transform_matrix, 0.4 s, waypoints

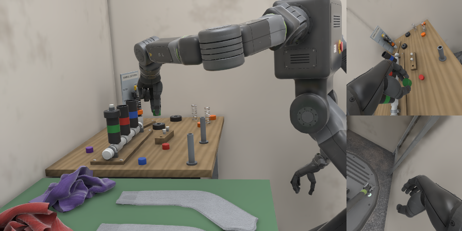R 59 -280 477, 0 0 -100, 100 0 0, 40, tips 15 20 124, 21 74 126, 4 75 125, -12 75 122, -28 77 109. L 401 329 950, 0 0 -100, -62 79 0, 18, tips 15 -29 125, 24 -62 126, 6 -62 125, -10 -42 57, -22 -42 51. Base. Camera -281 1353 1180, 51 -84 -20, -86 -51 -6
right matrix: 0.000 1.000 0.004 0.059 1.000 0.000 0.001 -0.280 0.001 0.004 -1.000 0.477; gripper: 0.040; thumb: 0.015 0.020 0.124; index: 0.021 0.074 0.126; middle: 0.004 0.075 0.125; ring: -0.012 0.075 0.122; little: -0.028 0.077 0.109
left matrix: -0.788 -0.616 0.000 0.401 -0.616 0.788 -0.003 0.329 0.002 -0.003 -1.000 0.950; gripper: 0.018; thumb: 0.015 -0.029 0.125; index: 0.024 -0.062 0.126; middle: 0.006 -0.062 0.125; ring: -0.010 -0.042 0.057; little: -0.022 -0.042 0.051
base: 0.000 0.000 0.000

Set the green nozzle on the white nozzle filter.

right matrix: 0.000 1.000 0.003 0.059 1.000 0.000 0.002 -0.280 0.002 0.003 -1.000 0.477; index: 0.021 0.075 0.126
left matrix: -0.558 -0.830 0.001 0.463 -0.830 0.558 -0.003 0.367 0.002 -0.003 -1.000 0.997; gripper: 0.003; thumb: 0.016 -0.043 0.121; index: 0.023 -0.054 0.123; middle: 0.006 -0.056 0.122; ring: -0.011 -0.042 0.056
